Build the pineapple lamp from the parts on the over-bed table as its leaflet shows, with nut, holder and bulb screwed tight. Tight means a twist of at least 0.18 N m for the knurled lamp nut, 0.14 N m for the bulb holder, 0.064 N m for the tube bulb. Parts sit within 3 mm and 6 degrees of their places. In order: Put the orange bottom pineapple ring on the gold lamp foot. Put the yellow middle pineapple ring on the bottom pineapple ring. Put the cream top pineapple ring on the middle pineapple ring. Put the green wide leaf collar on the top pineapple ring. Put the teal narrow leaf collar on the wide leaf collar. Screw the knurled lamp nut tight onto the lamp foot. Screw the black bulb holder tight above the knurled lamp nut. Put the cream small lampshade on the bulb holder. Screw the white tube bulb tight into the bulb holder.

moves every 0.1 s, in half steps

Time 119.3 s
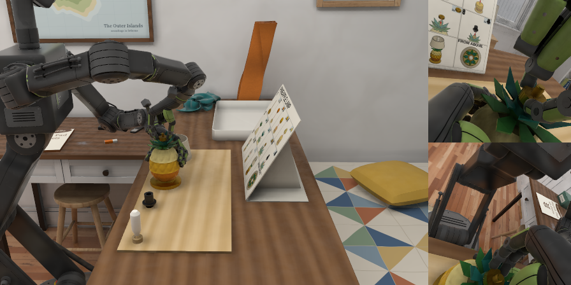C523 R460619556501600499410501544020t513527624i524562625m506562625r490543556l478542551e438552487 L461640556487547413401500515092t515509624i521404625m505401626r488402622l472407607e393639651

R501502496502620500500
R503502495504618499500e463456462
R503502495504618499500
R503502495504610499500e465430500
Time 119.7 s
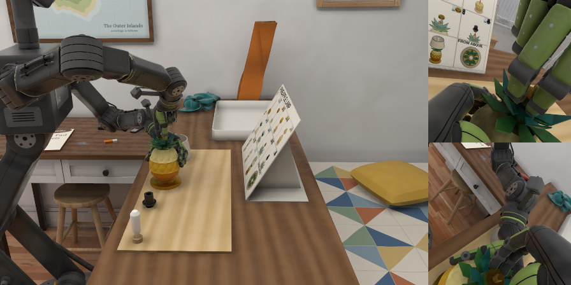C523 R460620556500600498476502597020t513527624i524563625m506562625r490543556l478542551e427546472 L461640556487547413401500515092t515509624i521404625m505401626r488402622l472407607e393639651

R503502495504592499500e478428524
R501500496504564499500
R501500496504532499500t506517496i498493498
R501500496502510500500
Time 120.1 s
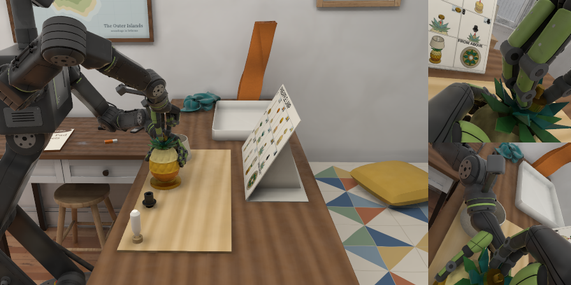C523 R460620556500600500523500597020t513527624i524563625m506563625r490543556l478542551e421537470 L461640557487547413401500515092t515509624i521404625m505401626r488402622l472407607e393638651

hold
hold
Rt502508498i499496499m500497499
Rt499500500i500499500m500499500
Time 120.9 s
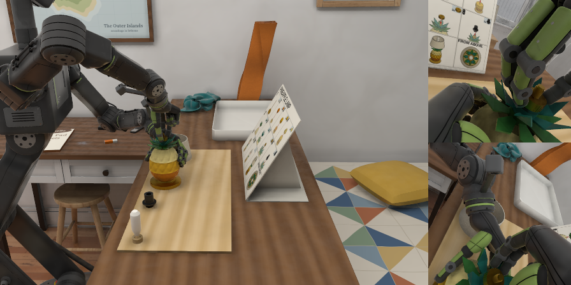C523 R460619556500600500524500597026t513525624i523568625m505565625r490543556l478542551e420537471 L461640557487547413401500515092t515509624i521404625m505401626r488402622l472407607e393638651

Rt502492500m501512500r500499503l500499504
Rt503492500i500502500m501508500r500499506l500499503 Lt500471504i498521501m500511500r500507501
Rt503492501m501507501l500501504
Rt502492501r500499505l501499505
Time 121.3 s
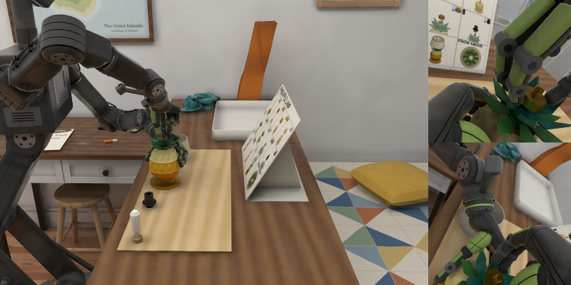C523 R460619556500600500524500597035t515522623i523572625m506573624r490541563l478540555e420537471 L461640557487547413401500515092t515509624i521404625m505401626r488402622l472407607e393638651

Rt501495502m501503502r500500503
Rt500502501i500499500m500501501
R503504493500484500500t500509499i500496499m500497500r500500498l500500498
R501504496500456500500t500513497i500494499m500494499r500500497l501500497e540540519
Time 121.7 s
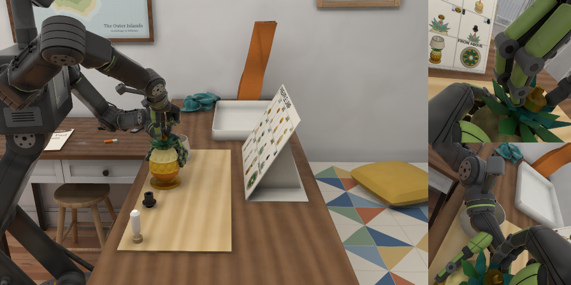C523 R460619556500600500519500598033t516524624i523571625m506574625r490541565l479539559e421539470 L461640557487547413401500515092t516510624i521404625m504401626r487402622l472407607e394638651

R503500495500428500500t500508498i500497499m500495499
R503498495500406498500t499493501i500504501m500501501r500500502l500500502
R504496497502392498500t498490501i500506501r500500502l500500502
R502498500502388500500t498489502
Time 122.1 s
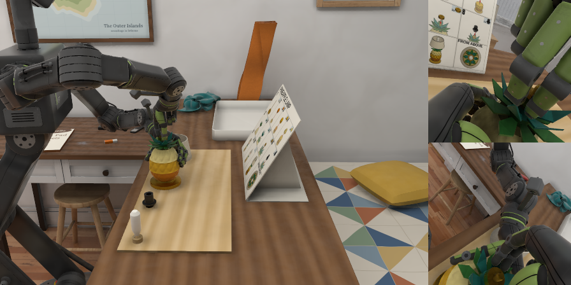C523 R460619556501600500456501590032t515524624i523571625m506572625r490540565l479539558e430553472 L461640557487547413401500515092t516510624i521404625m504401626r487402622l472407607e394638651

R500498498500388500500t499494501r500500501l500500501
R499500496500390500500
R499502496500390500500 Lt498471504
R499504496500390498500e541488631
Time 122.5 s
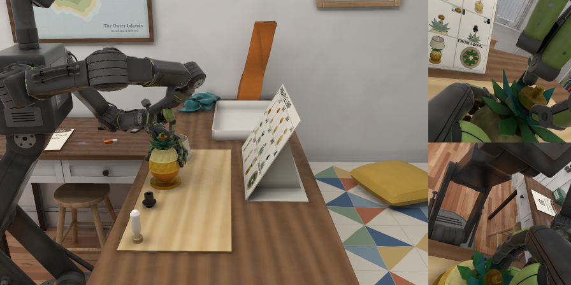C523 R460618556500600501404500529037t515520625i523573625m506572625r490540566l479539559e440557489 L461640557487547413401500515092t516510624i521404625m504401626r487402622l472407607e394639651

R499502496500388498500
R501502496498388498500m500501500
R499502496498390498500t500499500e512480605
R499502494500390498500
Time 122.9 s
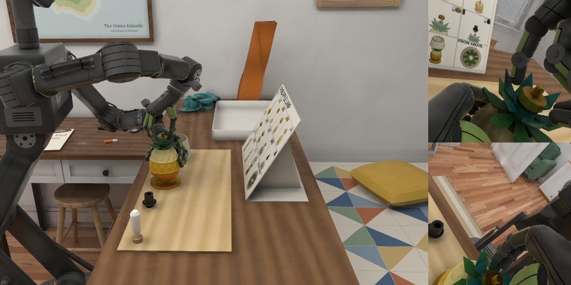C523 R459618556500600501414501449038t515520625i523572625m506572625r490540566l479539559e443554503 L461640557487547413401500515092t516510624i521404625m504401626r487402622l472407607e394638651

R501502494500388498500e502474579
R501502494500388498500 Lt497471504i499521501r502506501
R501502496498388498500t499500500
R501502496498390498500e490458548
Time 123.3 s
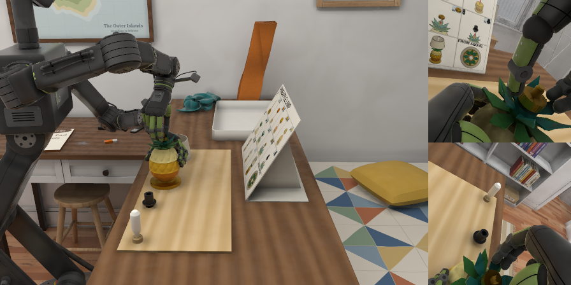C523 R460618556500600501480501402038t515520625i523573625m506573625r490540566l479539559e442549506 L461640557487547413401500515092t516510624i522404625m504401626r488402622l472407607e394638651

R501502496500390500500e484448537
R501502494500390500500
R501502494500390498500
R503502493500390498500t500499500
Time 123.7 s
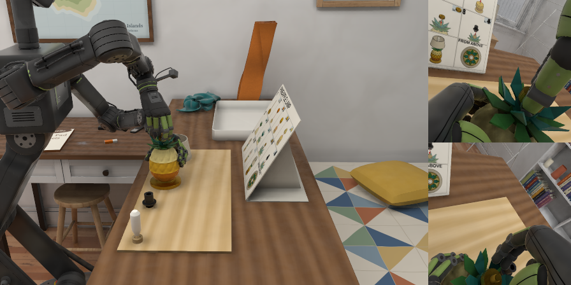C523 R460619556500600500559500419037t515521624i523573625m506573625r490540566l479539559e438541500 L461640557487547413401500514092t516510624i522404625m505401626r488402622l472407607e394638651

R503502495500390500500
R503502495500392500500t500499500
R503502495502400498500
R503502493502414498500
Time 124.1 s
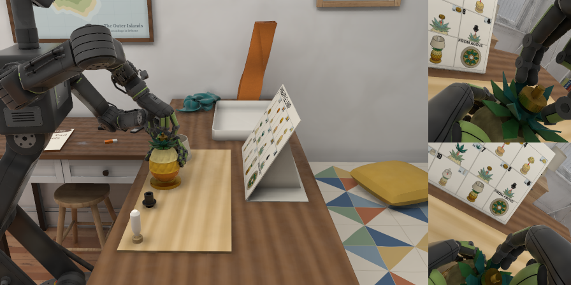C523 R460619556500600500599500486036t515521624i523573625m506573625r490540566l479539559e431543481 L461640557487547413401500514092t516510624i522404625m505401626r488402622l472407607e394638651

R501502494502442500500
R501502494502474500500
hold
hold
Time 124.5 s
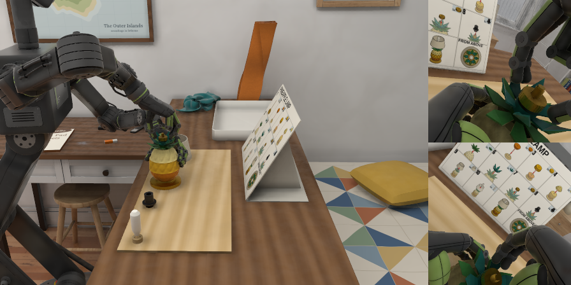C523 R460618556501600500599499513036t515521624i523573625m506573625r490540566l479539559e428546473 L461640557487547413401500514092t516510624i522404625m505401626r488402622l472407607e394638651

hold
hold
hold
R503504493
hold
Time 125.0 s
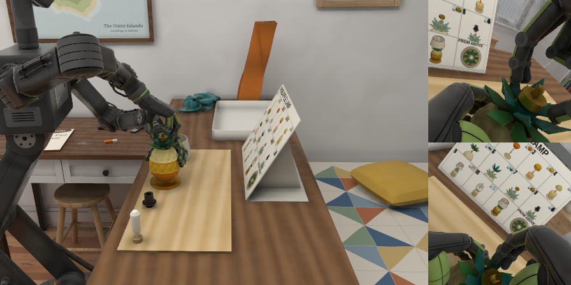C523 R460619556501600501599499513036t515521624i523573625m506573625r490540566l479539559e428546473 L461640557487547413401500514092t516510624i522404625m505401626r488402622l472407607e394638651

hold
hold
Rt500498500
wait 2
R501508494t500506500i500494500m500493500
R499512494t500511500i500489500m500489500
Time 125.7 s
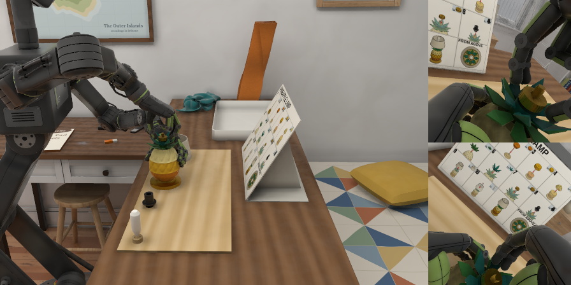C523 R460619556501600501599499512030t515524624i523570625m506570625r490540566l479539559e428546473 L461640557487547413401500514092t516510624i522404625m505401626r488402622l472407607e394638651

Rt500503500i500497500m500498500
R501506494t500505499i500499500m500499499r500500499l500500499
Rt501510497i499498499m500498498r500500497l501500497
R503504493500504500500t501514496i499494498m500494497
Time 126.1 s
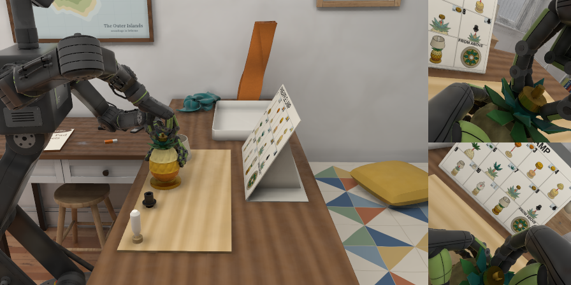C523 R460620556500600500599500512022t515529623i523566625m506565624r490540564l479539558e428547473 L461640557487547413401500514092t516510624i522404625m505401626r488402622l472407607e394638651

R503502493500526500500m500495498r500500497 Lt496471504m501511500
R505502493500552500500t501514496i499493498m500494498r500500497l501500498
R503502495500576500500l500500498e553470627
R503502493500592500500m499495499r500500497l500500498
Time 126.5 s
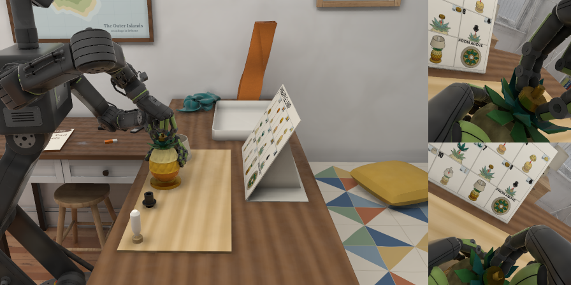C523 R460620556500600501595501470020t515529623i523565625m507564624r490540561l479539555e433545482 L461640557487547413401500514093t516510624i522404625m505401626r488401622l472407607e394638651

R503502493498598500500t502515496r500500497l500500498
R503502491498600500500m500496499l500501498
R501502492498600498500e532502622
R501502492498598500500i500495499m500497499r499501498l500501498e520494616
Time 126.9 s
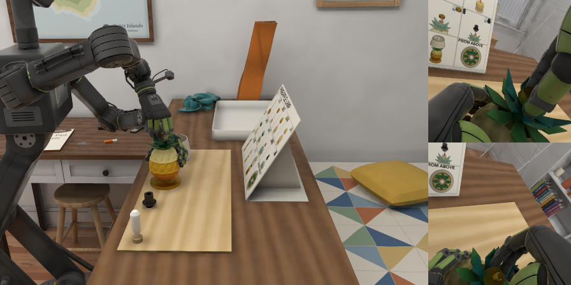C523 R460620556500600501551500414020t515528624i523565624m506563624r491540558l479540553e439545499 L461640557487547413401499514093t516510624i522404625m505401626r488401622l472407607e394638650

R501502492498600500500e513492607
R501502492500598500500e512504593
R501502492500584500500r500501499l500501499e513514575
R500502490498568500500e511516563
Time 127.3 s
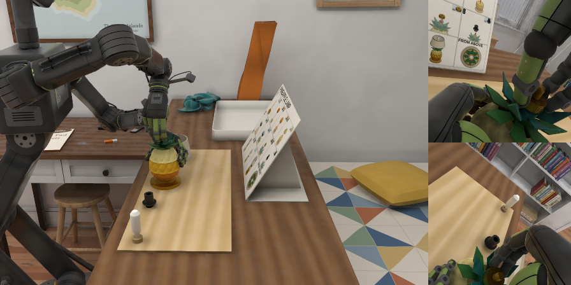C523 R460620556500600501488501401020t514528624i524564625m506563624r490541557l478541551e441545508 L461640556487547413401499514093t516510624i522404625m505401626r488401622l472407607e394638650

R500504490498540500500
Rt504516496r500502499l500501500
R499502492
hold
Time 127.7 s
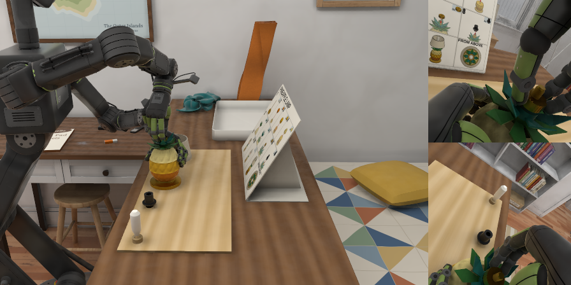C523 R460620556500600500477500403020t514528624i524564625m506563624r490543556l478542551e441546509 L461640556487547413401499515093t516510624i522404625m505401626r488401622l472407607e394639650

R501502492500504500500t505520494i498494498m500495498
R500504490500520500500t506528490i498490497m500491497
R498504490500540498500t506529488i498489496m500491496
R499504492498556500500t507531488i498487496m500489496
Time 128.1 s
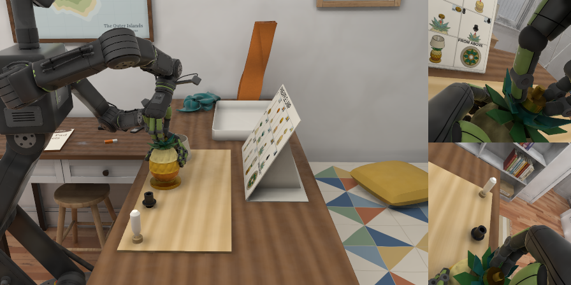C523 R460620556501600501459501409019t514529624i523564625m506563624r490543556l478542551e442547509 L461640556487547413401499515093t516510624i522404625m505401626r488401622l472407607e394639650

R499504492498566500500
R498504490500570500500
R498504490500572500500
R498504490500574502500e506510525
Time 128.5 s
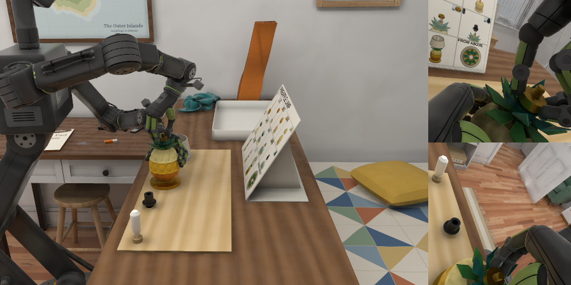C523 R460620556501600500419501441019t515529624i523564625m506562624r490543556l478542551e443550506 L461640556487547413401499515093t516510624i522404625m505401626r488401622l472407607e394639650

R498504490500572502500
R500504488500572500500
R498504488498572500500
R498504488498572500500
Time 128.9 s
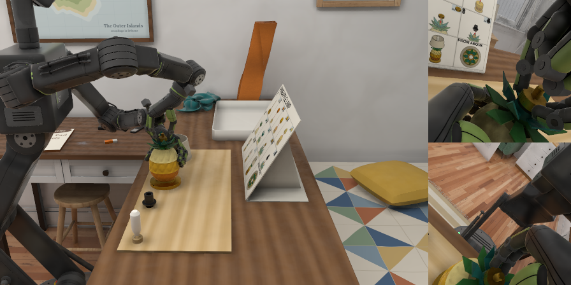C523 R460620556501600500401501489019t513529624i523563625m506563624r490543556l478542551e442551500 L461640556487547413401499515093t516510624i522404625m505401626r488401622l472407607e394638650

R498504486500572502500
R496504487500562502500
R496504489500548500500t509531487e497488505
R496504490498530500500
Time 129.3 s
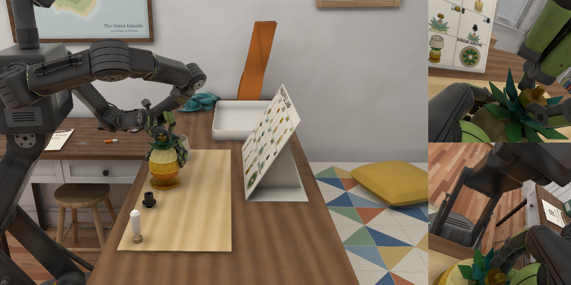C523 R460620556501600501404501530019t511529623i523563625m506564624r490543556l478542551e439551491 L461640556487547413401499515093t516510624i522404625m505401626r489401622l472407607e394638650

hold
Rt511531488m499488495
hold
R494504491500504500500 Lt498471504r500506501
